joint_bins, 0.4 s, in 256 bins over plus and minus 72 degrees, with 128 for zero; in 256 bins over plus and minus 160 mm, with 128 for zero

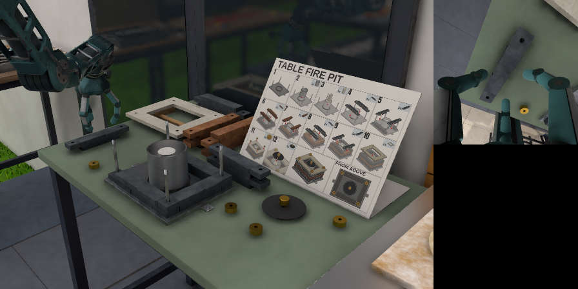R joints -29 26 68 33 -71 121, 477 284 77, 0 -1 -100, -11 -99 1, 73, tips 0 -45 152, 38 22 152, -39 22 153. Torso joints 833. Base. Camera -228 -825 603, 67 60 -44, 66 -75 -2

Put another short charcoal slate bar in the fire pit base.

128 129 119 131 134 122 126 128 128 128 128 128 128 128 128 128 128 128 128 128
